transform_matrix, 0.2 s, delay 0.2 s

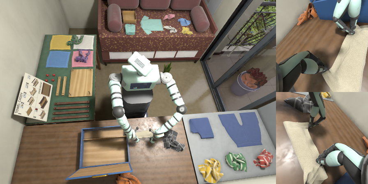R 490 -55 39, -42 0 -91, 79 50 -36, 0, tips 13 43 103, 19 41 105, 3 43 106. L 510 98 33, -42 0 -91, -86 31 40, 0, tips 12 -45 103, 19 -41 105, 4 -40 104. Base. Camera 760 -206 1580, -44 13 -89, 10 99 9
right matrix: -0.448 0.789 -0.421 0.490 0.869 0.495 0.003 -0.055 0.211 -0.365 -0.907 0.039; gripper: 0.000; thumb: 0.013 0.043 0.103; index: 0.019 0.041 0.105; middle: 0.003 0.043 0.106
left matrix: -0.282 -0.861 -0.423 0.510 -0.950 0.312 0.000 0.098 0.132 0.402 -0.906 0.033; gripper: 0.000; thumb: 0.012 -0.045 0.103; index: 0.019 -0.041 0.105; middle: 0.004 -0.040 0.104
base: 0.000 0.000 0.000

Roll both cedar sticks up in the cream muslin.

right matrix: -0.448 0.789 -0.421 0.492 0.869 0.495 0.003 -0.055 0.211 -0.364 -0.907 0.043; gripper: 0.025; thumb: 0.013 0.020 0.104; index: 0.018 0.056 0.106; middle: 0.004 0.058 0.105
left matrix: -0.282 -0.861 -0.423 0.512 -0.950 0.311 0.000 0.098 0.131 0.402 -0.906 0.035; gripper: 0.021; thumb: 0.013 -0.023 0.105; index: 0.018 -0.057 0.106; middle: 0.003 -0.057 0.105
